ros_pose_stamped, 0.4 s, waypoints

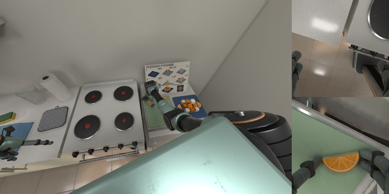R 558 -258 25, 0 0 -100, 97 24 0, 67, tips 0 -42 146, 12 41 146, -12 42 147. L 420 458 244, 0 0 -100, 0 -100 0, 126, tips 0 75 145, 12 -74 147, -12 -74 147. Base. Head -24 54. Camera 121 -28 790, 54 -24 -81, -41 -91 0
right_pose: {position: {x: 0.5577, y: -0.2579, z: 0.0252}, orientation: {x: -0.617, y: -0.787, z: 0.002, w: 0.001}}
right_gripper: {position: 0.0667}
right_thumb: {thumb_x: 0.0000, thumb_y: -0.0424, thumb_z: 0.1457}
right_index: {index_x: 0.0115, index_y: 0.0412, index_z: 0.1465}
right_middle: {middle_x: -0.0115, middle_y: 0.0416, middle_z: 0.1465}
left_pose: {position: {x: 0.4195, y: 0.4579, z: 0.2438}, orientation: {x: 1.000, y: 0.000, z: -0.001, w: 0.001}}
left_gripper: {position: 0.1261}
left_thumb: {thumb_x: 0.0000, thumb_y: 0.0751, thumb_z: 0.1454}
left_index: {index_x: 0.0115, index_y: -0.0741, index_z: 0.1465}
left_middle: {middle_x: -0.0115, middle_y: -0.0741, middle_z: 0.1465}
base: {forward: 0.0000, left: 0.0000, turn_left: 0.000}
head: {pan: -0.419, tilt: 0.937}

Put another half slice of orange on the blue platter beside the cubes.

right_gripper: {position: 0.0544}
right_thumb: {thumb_x: 0.0000, thumb_y: -0.0373, thumb_z: 0.1453}
right_index: {index_x: 0.0115, index_y: 0.0364, index_z: 0.1470}
right_middle: {middle_x: -0.0115, middle_y: 0.0338, middle_z: 0.1465}
left_pose: {position: {x: 0.4196, y: 0.4579, z: 0.2438}, orientation: {x: 1.000, y: 0.000, z: 0.000, w: 0.000}}
base: {forward: -0.0001, left: -0.0001, turn_left: 0.000}
